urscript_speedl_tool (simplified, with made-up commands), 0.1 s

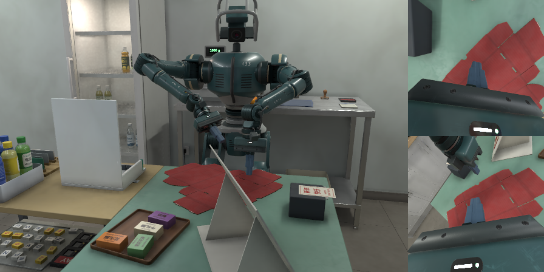R 63 373 1318, 51 59 -62, -84 20 -50, 0. L 157 450 1168, -5 98 -18, -97 0 25, 0. Base. Camera 559, 0 26 96, 100 1 0

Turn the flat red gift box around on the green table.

right: speedl(in_tool([-0.192, 0.185, 0.025, -1.16, -1.03, 1.19]), a=5)
right: rq_move(255)
left: speedl(in_tool([0.000, 0.000, 0.000, 0.00, 0.00, 0.00]), a=5)
left: rq_move(254)
set_base([0.000, 0.000, 0.00])
